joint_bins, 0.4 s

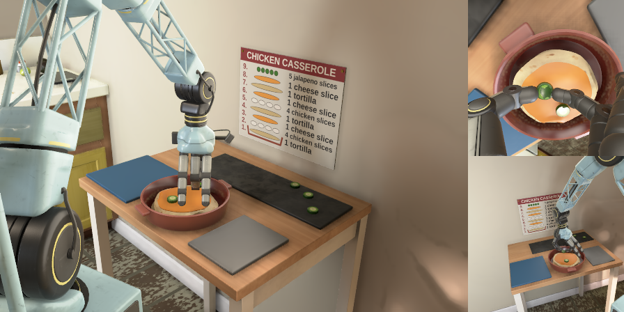R joints -23 29 -18 111 11 44 149, 648 86 926, -4 -2 -100, -87 -49 4, 20, tips 0 -24 158, 30 114 166, 0 19 160, -30 114 165. Torso joints 458. Base. Camera -272 -534 1496, 80 44 -40, 49 -87 2

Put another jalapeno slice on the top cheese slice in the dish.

124 132 130 132 130 121 131 33 128 126 128 128 132 125 128 132 128 128 131 125 128 128 128 128
